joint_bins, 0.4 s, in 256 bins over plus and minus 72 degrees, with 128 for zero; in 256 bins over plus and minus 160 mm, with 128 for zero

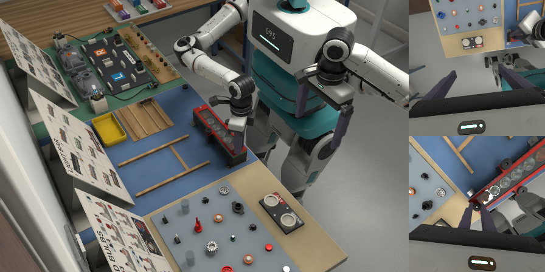R joints 73 -6 -83 92 -106 99 144, 328 112 905, 0 0 -100, -74 -67 0, 23. L joints 169 82 -126 131 -53 115 -126, 241 339 1142, 0 0 -100, 0 -100 0, 128. Torso joints 382. Base. Camera 876 857 1908, -34 -61 -72, -86 51 -2

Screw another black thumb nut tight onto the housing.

128 128 128 128 128 128 128 75 128 128 128 128 128 128 128 255 128 128 128 128
